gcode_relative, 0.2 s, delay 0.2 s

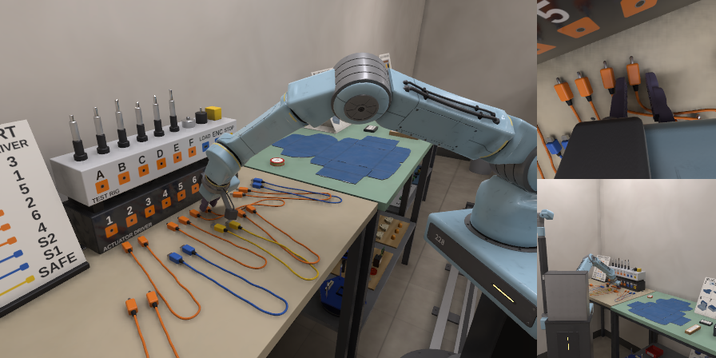R 717 -291 884, 31 -40 -87, -79 -61 0, 24. Base. Camera 733 525 1325, -20 -89 -41, -98 22 1

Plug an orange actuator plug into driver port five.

G91 G1 X0.5 Y-0.9 Z-0.7
